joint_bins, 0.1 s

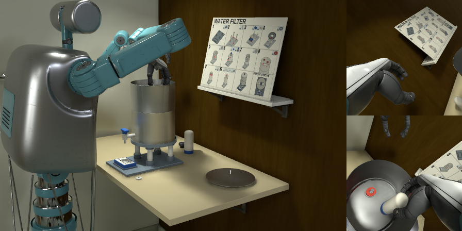R joints 128 22 -97 116 -101 80 -92, 459 -19 347, 0 0 -100, 99 15 -1, 47, tips 15 16 124, 24 77 126, 6 78 126. L joints 68 38 -23 110 56 -75 14, 599 182 413, 43 -25 -87, -75 43 -50, 46, tips 15 -16 124, 24 -77 125, 6 -78 126. Torso joints 254. Base. Camera -395 -1467 618, 53 82 -23, 84 -54 1

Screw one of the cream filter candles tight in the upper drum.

120 138 133 126 136 110 81 125 128 128 128 128 128 128 128 128 128 128 128 128 128 128 128 128 122 128 128 128 128 128 128 128 128 128 128 128 128 128
